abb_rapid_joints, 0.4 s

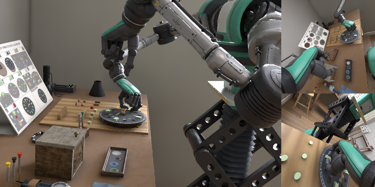R joints 73 50 -96 93 113 -79 -126, 363 -172 811, 5 15 -99, -93 38 1, 3, tips 18 34 106, 18 57 108, 7 45 62, -11 43 56, -22 42 51. L joints 26 58 -2 125 87 -89 -15, 401 231 1062, 0 0 -100, -57 82 0, 17, tips 15 -24 124, 15 -69 126, 7 -43 74, -10 -40 66, -21 -39 60. Torso joints 291. Base. Camera 386 1011 1206, -5 -97 -26, -99 3 10
T_ROB_R: MoveAbsJ [73.0,50.1,-96.0,92.6,113.0,-79.3,-125.9], vmax, fine, tool0;
T_ROB_R: g_MoveTo 2.5;
T_ROB_R: Set_thumb [17.5,33.7,106.3];
T_ROB_R: Set_index [18.4,57.2,107.9];
T_ROB_R: Set_middle [6.6,45.1,62.5];
T_ROB_R: Set_ring [-10.6,42.5,56.1];
T_ROB_R: Set_little [-22.1,42.1,50.9];
T_ROB_L: MoveAbsJ [26.3,58.2,-1.9,124.7,86.7,-88.7,-14.8], vmax, fine, tool0;
T_ROB_L: g_MoveTo 17.3;
T_ROB_L: Set_thumb [15.2,-23.9,124.1];
T_ROB_L: Set_index [15.4,-69.5,125.8];
T_ROB_L: Set_middle [6.6,-43.0,73.8];
T_ROB_L: Set_ring [-9.9,-40.1,66.2];
T_ROB_L: Set_little [-21.2,-38.8,59.8];
Set_torso [290.8];
Set_base [0.0,0.0,0.0];

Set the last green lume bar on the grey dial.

T_ROB_R: MoveAbsJ [73.4,50.6,-95.6,93.5,113.2,-79.8,-125.3], vmax, fine, tool0;
T_ROB_R: g_MoveTo 12.5;
T_ROB_R: Set_thumb [17.5,25.1,107.1];
T_ROB_R: Set_index [17.5,67.5,107.6];
T_ROB_R: Set_middle [6.6,44.1,66.5];
T_ROB_R: Set_ring [-10.6,40.5,58.1];
T_ROB_R: Set_little [-22.1,41.1,51.9];
T_ROB_L: g_MoveTo 17.6;
T_ROB_L: Set_index [15.3,-69.2,125.7];
T_ROB_L: Set_middle [6.6,-43.1,74.0];
T_ROB_L: Set_ring [-9.9,-40.2,65.6];
T_ROB_L: Set_little [-21.0,-38.7,59.8];
Set_base [0.0,-0.1,0.0];
